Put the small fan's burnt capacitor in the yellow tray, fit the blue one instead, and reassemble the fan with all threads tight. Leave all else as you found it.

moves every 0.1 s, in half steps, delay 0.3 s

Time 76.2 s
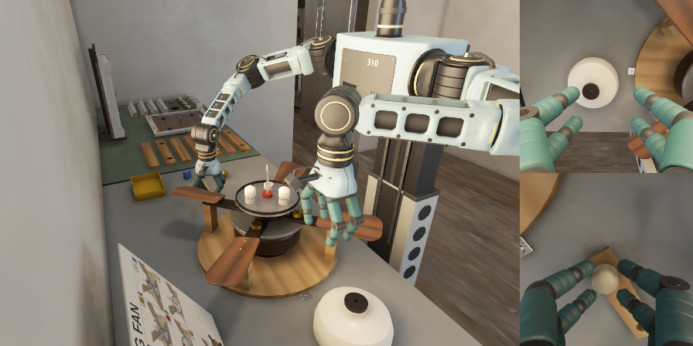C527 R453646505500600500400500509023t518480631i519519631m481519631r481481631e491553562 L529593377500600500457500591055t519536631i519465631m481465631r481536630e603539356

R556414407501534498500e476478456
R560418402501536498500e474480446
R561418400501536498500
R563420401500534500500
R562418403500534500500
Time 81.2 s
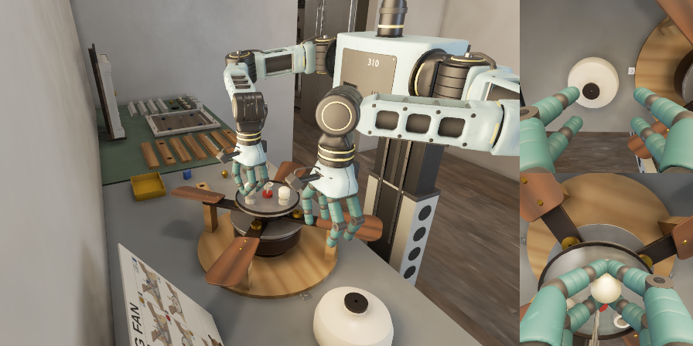C527 R491609441500600500436500576000t520496629i519506630m481505629r481494629e484545517 L530593377500600500457500590055t519536631i519465631m481465631r481536630e603539356

R470428557
R453472588
R442520608
R439550613
R440566611
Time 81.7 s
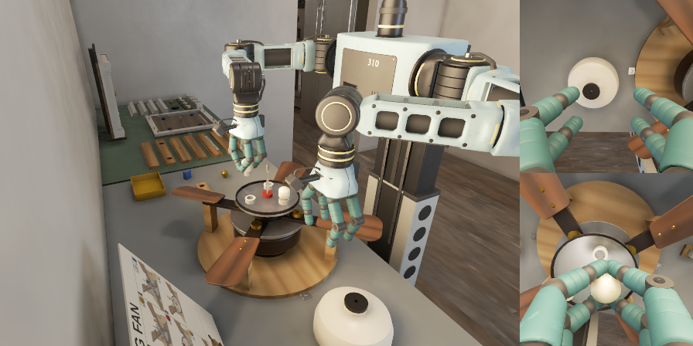C527 R488592445499600500435500576000t520496629i519506630m481504629r481494629e482538522 L530593377500600500457500590055t519536631i519465631m481465631r481536630e603539356

R441570609
R442570608
R444570608
R444570608
R442568608
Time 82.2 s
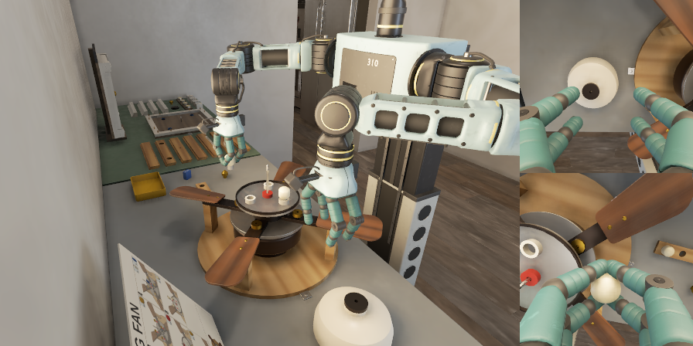C527 R475602469500600500435500576000t520496629i519506630m481504629r481494629e483542546 L529593377500600500457500591055t519536631i519465631m481465631r481536630e603539356

R442568608
R442568608e525504547
R442568608
R444568604
R450578596
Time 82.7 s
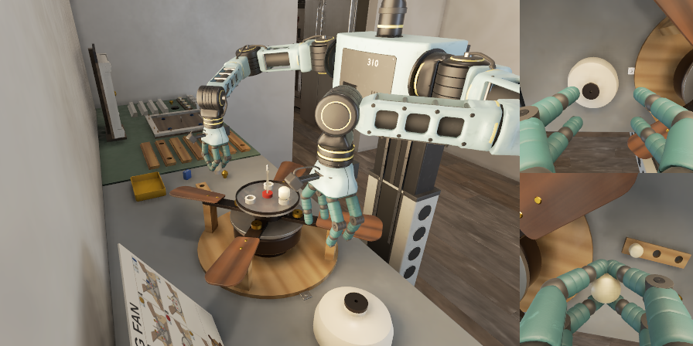C527 R460620496500600500436500576000t520496629i519506630m481504629r481494629e491547565 L530593377500600500457500590055t519536631i519465631m481465631r481536630e603539356

R457586579
R474584552
R489570524
R499542506
hold
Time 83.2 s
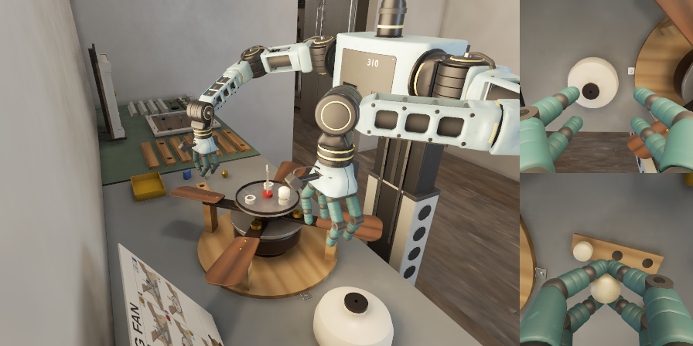C527 R448638518501600500436500576000t520496629i519506630m481504629r481494629e494551569 L530593377500600500457500590055t519536631i519465631m481465631r481536630e603539356

R503504499
hold
hold
hold
hold
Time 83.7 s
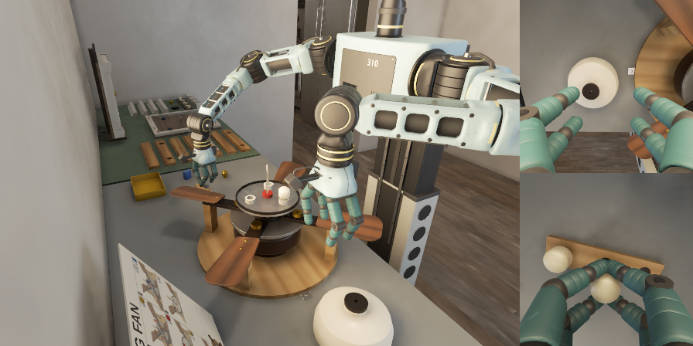C527 R447646519500600500435500576000t520496629i519506630m481504629r481494629e494553567 L530593377500600500457500591055t519536631i519465631m481465631r481536630e603539356

R501498498
hold
R503498499
R503498499
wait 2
R502514501
R501530503
R502534501
R502528501
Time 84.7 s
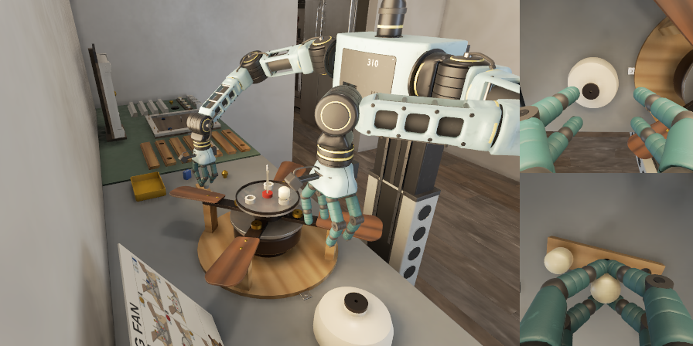C527 R447646519500600500436500576000t520496629i519506630m481504629r481494629e494553567 L530593377500600500457500590055t519536631i519465631m481465631r481536630e603539356

R502522501
R502518501
R503512499
R502504501
hold
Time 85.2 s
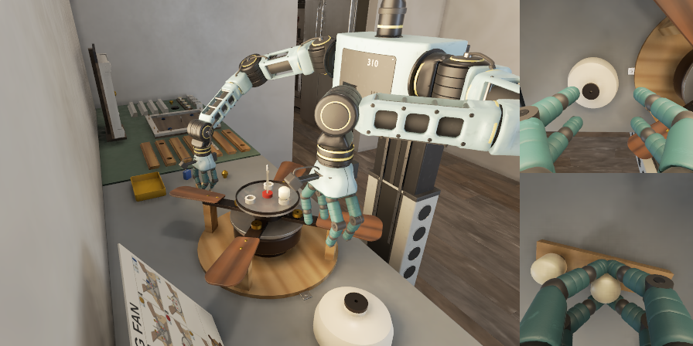C527 R447653519500600500436500576000t520496629i519506630m481504629r481494629e493556564 L529593377500600500457500591055t519536631i519465631m481465631r481536630e603539356

hold
hold
hold
R501500503
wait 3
Rt499521487i500468475m500471478r500531478
Rt499508495i500483489m500486491r500516491
Rt499491501i500505499m500507500r500495500
R502502501t499485502i500513501m500514502r500488502
Rt499485502i500515501m500516502r500486502
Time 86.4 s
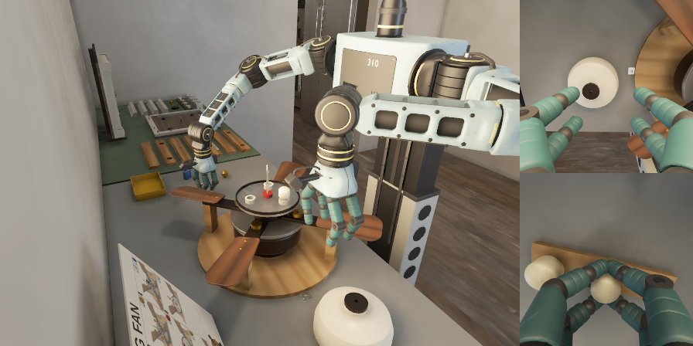C527 R447654519500600500436500576000t520496629i519506630m481504629r481493629e493557564 L530593377500600500457500590055t519536631i519465631m481465631r481536630e603539356

Rt499488501i500515501m500516503r500486502
Rt499497500i500508500m500508501r500493501
Ri500501500m500501500r500499500
Rt500502500m500498500r500502500
hold
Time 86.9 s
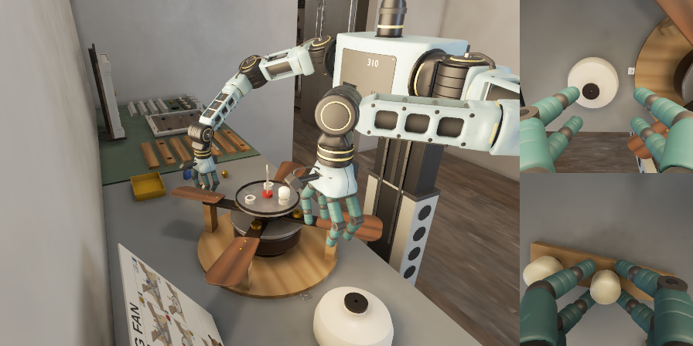C527 R447654519500600500436500576025t519479631i519520631m481520631r481480631e493557564 L529593377500600500457500591055t519536631i519465631m481465631r481536630e603539356

hold
Ri500499500
R502500501
hold
R502486501
R502458501
R506426496498502499500
R515400487498504499500
R530392468500510500500
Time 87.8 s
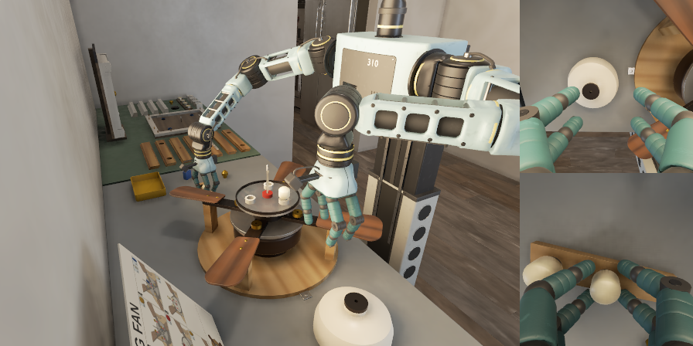C527 R447653519500600500436500576022t519481631i519519631m481519631r481481631e493556565 L529593377500600500457500590055t519536631i519465631m481465631r481536630e603539356

R551400442501520498500
R568412419501526498500
R577420408501530498500e484478482
R582424403501530498500
R584424404499530497500
